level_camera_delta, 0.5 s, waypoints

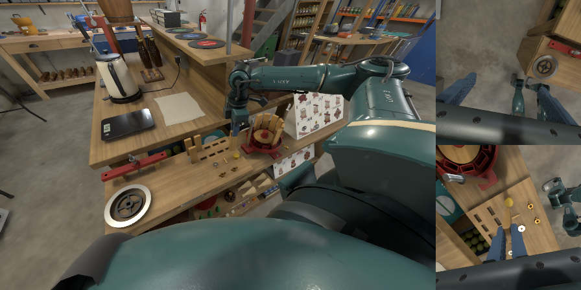R 65 377 433, -1 100 0, 23 0 -97, 11. L -533 149 98, 0 100 0, 82 0 58, 110. Base. Head -35 46. Camera 557, 0 72 69, 100 0 0

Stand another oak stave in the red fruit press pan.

R628504535500531499489 L500500500 B500500500
